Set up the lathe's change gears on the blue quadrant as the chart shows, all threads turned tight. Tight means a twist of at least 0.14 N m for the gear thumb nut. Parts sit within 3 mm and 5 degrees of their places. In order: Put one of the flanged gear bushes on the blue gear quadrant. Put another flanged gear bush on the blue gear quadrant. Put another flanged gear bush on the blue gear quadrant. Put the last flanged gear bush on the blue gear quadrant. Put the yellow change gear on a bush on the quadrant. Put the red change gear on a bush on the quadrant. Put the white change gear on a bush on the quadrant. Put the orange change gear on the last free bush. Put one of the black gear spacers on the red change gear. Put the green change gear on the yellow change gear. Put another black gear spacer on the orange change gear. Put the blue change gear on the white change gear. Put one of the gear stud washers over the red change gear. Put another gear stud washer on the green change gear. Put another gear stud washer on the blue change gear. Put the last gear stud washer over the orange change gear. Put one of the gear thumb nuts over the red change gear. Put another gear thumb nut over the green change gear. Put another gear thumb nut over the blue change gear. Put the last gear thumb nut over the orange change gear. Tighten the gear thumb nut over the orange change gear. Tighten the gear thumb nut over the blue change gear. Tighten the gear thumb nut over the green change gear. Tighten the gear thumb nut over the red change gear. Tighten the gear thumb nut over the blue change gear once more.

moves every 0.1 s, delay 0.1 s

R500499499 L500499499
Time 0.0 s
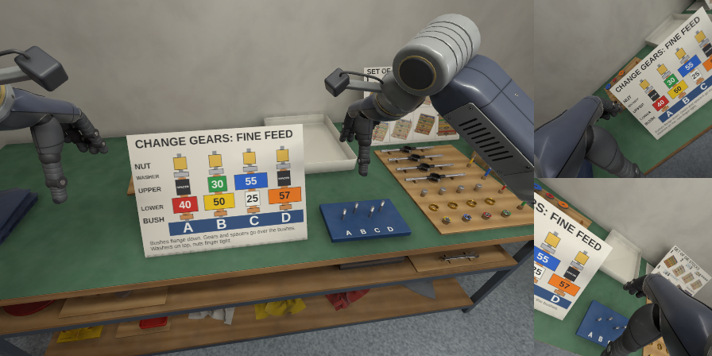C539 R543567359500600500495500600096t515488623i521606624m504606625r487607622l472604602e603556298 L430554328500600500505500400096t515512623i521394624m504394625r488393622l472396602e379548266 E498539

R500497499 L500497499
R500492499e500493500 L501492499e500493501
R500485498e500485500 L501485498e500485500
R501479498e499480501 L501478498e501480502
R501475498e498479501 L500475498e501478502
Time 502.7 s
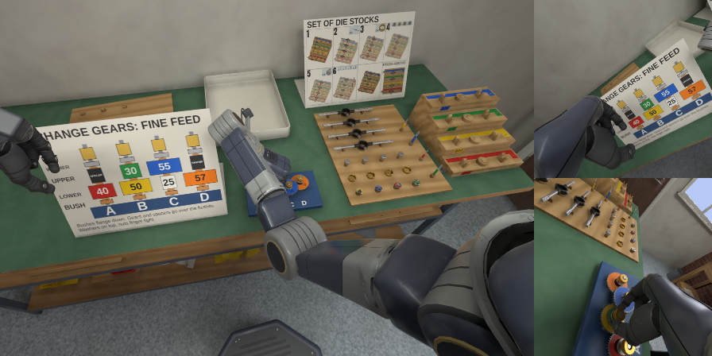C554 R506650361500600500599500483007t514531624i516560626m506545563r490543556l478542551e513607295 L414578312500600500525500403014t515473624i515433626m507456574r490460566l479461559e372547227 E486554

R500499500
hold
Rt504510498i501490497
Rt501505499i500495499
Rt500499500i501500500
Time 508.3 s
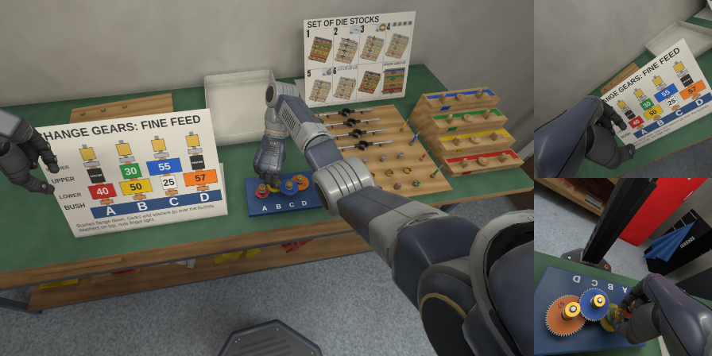C554 R506650361500600500467500405006t514531624i515560625m507544569r490540561l479540555e536595318 L414578312500600500525500403014t515473624i515433626m507456574r490460566l479461559e373547227 E486554

R501500499501552500500i503484495m500500497l500500498
R502500499500553500500t503516495i502485495m500500497r500501497l500501498
R502500499500554500500
R501500498500554500500m500501497l500501499
R501500498500553500500r500501499l500501499
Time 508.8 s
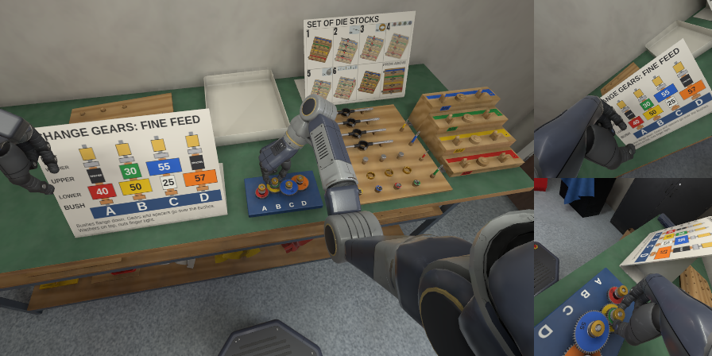C554 R506650361500600500403500475006t514531624i516560625m507544565r490541557l478541552e542613301 L414578311500600500525500403014t515473624i515433626m507456574r490460566l479461559e372547227 E486554

R501500498500553500500
R501501498500554500500
R501501498500554499500t505516495r499502499
R500501498500552499500
R500501498500551499500
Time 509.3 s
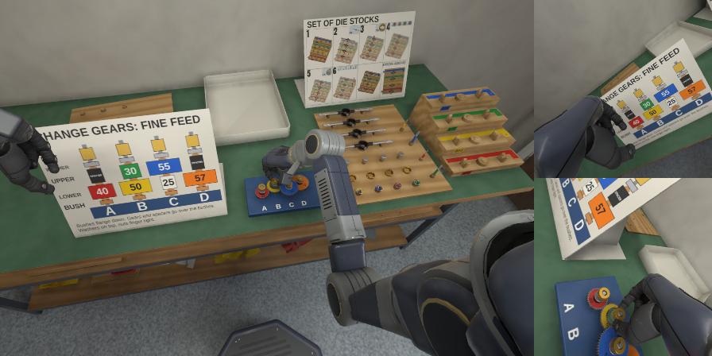C554 R506650361500600499427500569006t514532624i515561626m507545563r490543556l478542551e542624277 L414578312500600500525500403014t515473624i515433626m507456574r490460566l479461559e372547227 E486554

R500500498500551499500e490503480
R499501498501551499500
R498501498501551499500
R499500499500552499500
R498500499500553499500e469491518
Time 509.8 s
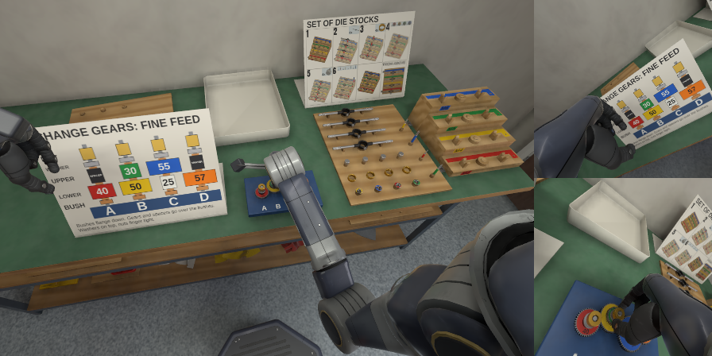C554 R506650361499600500515500599006t516532624i515561626m507545563r490543556l478542551e539626269 L414578312500600500525500403014t515473624i515433626m507456574r490460566l479461559e372547227 E486554

R498501499500553499500
R498500500499553499500
R499500500499553499500
R499500500500550499500
R499500499499543499500
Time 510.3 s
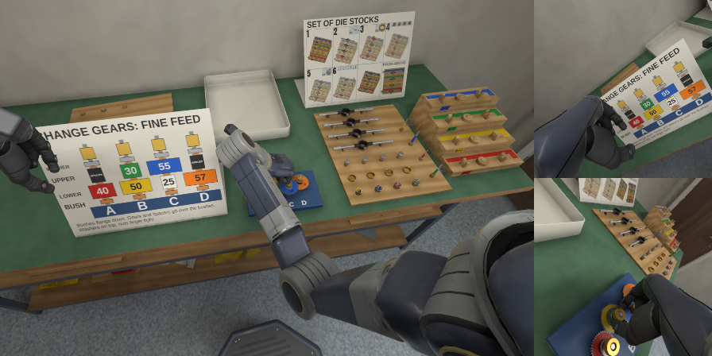C554 R507650361499600501591501541006t514531624i516560625m507545563r490543556l478542551e521618281 L414578312500600500525500403014t515473624i515433626m507456574r490460566l479461559e372547228 E486554

R499500499499535499500
R499499499499528500500
R499499499499523500500
R499500499500519500500
R500500499500514500500
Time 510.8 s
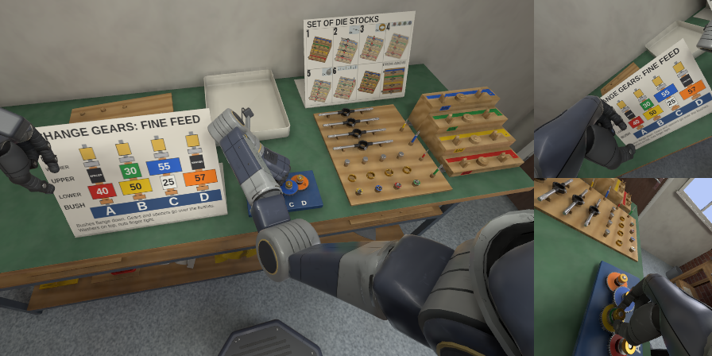C554 R506650361500600500599500484006t513532624i516560625m507545563r490543556l478542551e510606293 L414578312500600500525500403014t515473624i515433626m507456574r490460566l479461559e372547227 E486554

R500499499
Rt508516496
R500500499500500500500
hold
hold
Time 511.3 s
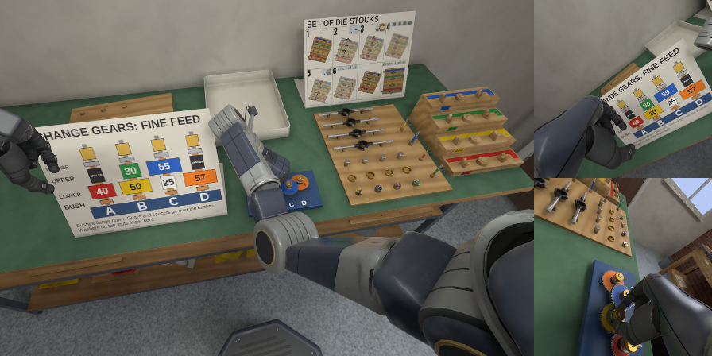C554 R506650361500600500597500475006t513532624i516560625m507545563r490543556l478542551e509604295 L414578312500600500525500403014t515473624i515433626m507456574r490460566l479461559e372547227 E486554

Rt504509497i501491497
R500500501t500501500i500498500
Rt500499500i500501500
Rt500497500i500502500
Rt500496500i500502499
R501499499t501495500i500504499m500500502r500499501l500499501
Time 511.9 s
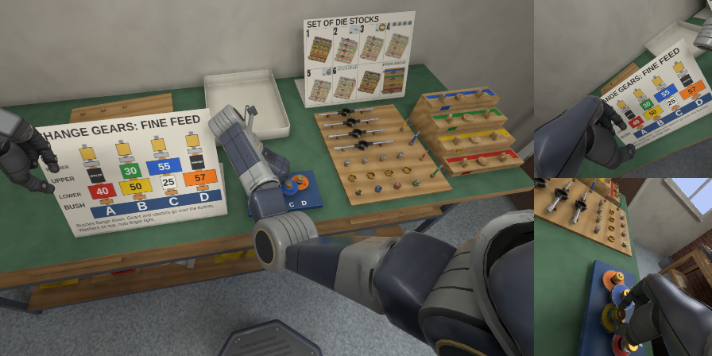C554 R506650361500600500597500475009t513530624i515563626m507545563r490543556l478542551e509604295 L414578312500600500525500403014t515473624i515433626m507456574r490460566l479461559e372547227 E486554

Rt501497500i500504499m500498504
Rt502499500i500503500m500499507r500498506l501498505
R501500499500495500500i500501500m499500506r500499504l501499503
R502500499500482501500m499501506r500499507l501499506
R502500499500469501500
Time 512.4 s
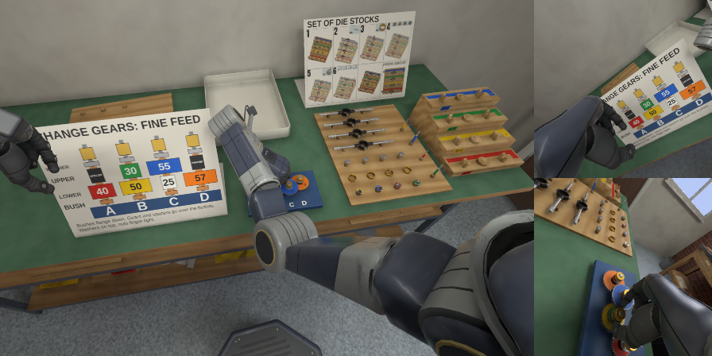C554 R506650361500600500597500478015t515526624i515568625m507543570r490541560l478540555e509604295 L414578312500600500525500403014t515473624i515433626m507456574r490460566l479461559e372547227 E486554

R502500499500460500500r500499503l500499504
R501500499500455500500m500500502r500500502
R502500500500453500500r500500501
R502500500500452500500
R501500500500452500500
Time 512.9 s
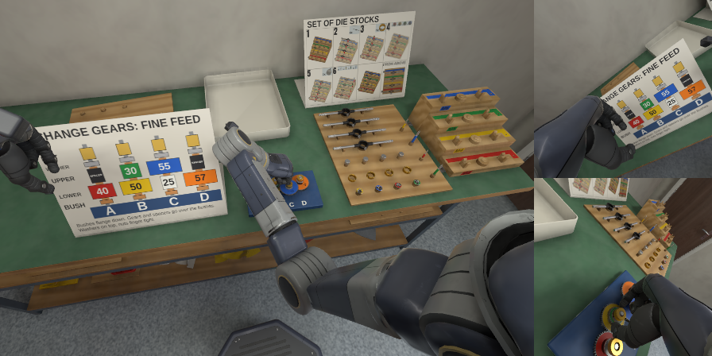C554 R506650361500600500587500550015t515526624i515568625m506543574r490540566l478539560e521618281 L414578312500600500525500403014t515473624i515433626m507456574r490460566l479461559e372547227 E486554

R501500499500453500500
R501500499500453501500
R501500499500452501500
R502500499501452501500
R502500500501453501500
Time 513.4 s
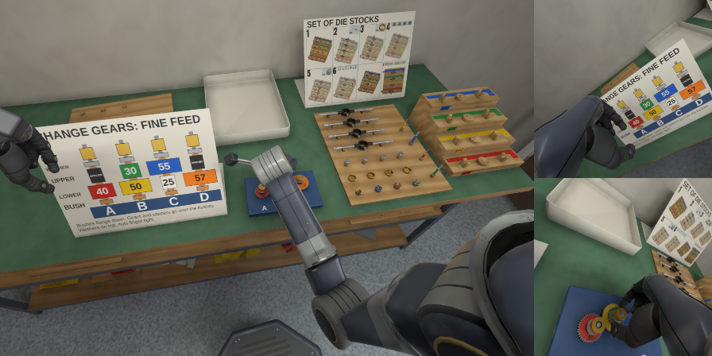C554 R506650361500600499514501599015t515526624i515568625m506543574r490540566l478539560e537625270 L414578312500600500525500403014t515473624i515433626m507456574r490460566l479461559e372547227 E486554

R502500500500453501500
R501499500500455501500
R501499500500460501500
R501499500500470501500
R502499500500485501500
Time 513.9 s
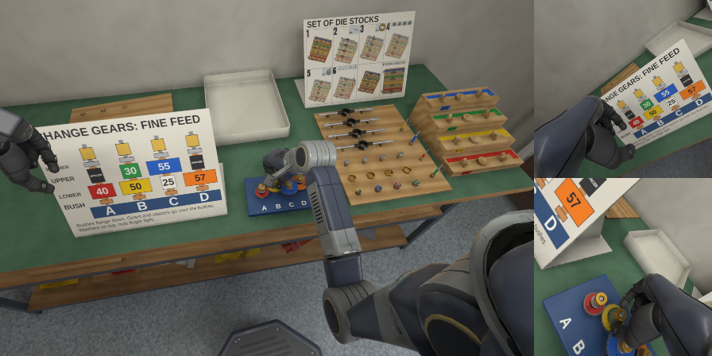C554 R506650361500600500436500577015t515526624i515568625m506543574r490540566l478539560e540625272 L414578312500600500525500403014t515473624i515433626m507456574r490460566l479461559e372547227 E486554

R502500499500496500500
R501500498
R500500499500500500500
hold
hold
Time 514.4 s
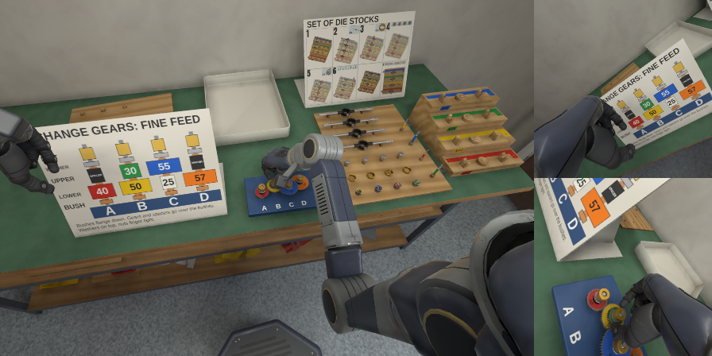C554 R506650361500600500426500567015t515526624i515568625m506543574r490540566l478539560e540625274 L414578312500600500525500403014t515473624i515433626m507456574r490460566l479461559e372547227 E486554

hold
R502499499500497500500
R502499498500494500500
R502499499500499500500
R501499499500504500500
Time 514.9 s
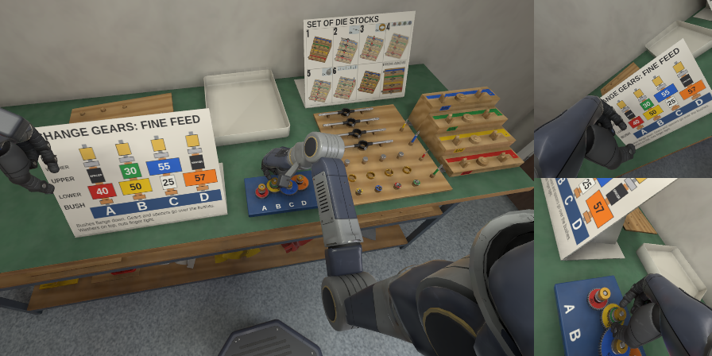C554 R506650361500600500423500564015t515526624i515568625m506543574r490540566l478539560e540625275 L414578312500600500525500403014t515473624i515433626m507456574r490460566l479461559e372547227 E486554

R501500499500504500500
R501500499
hold
hold
Rt500504500i500497500
hold
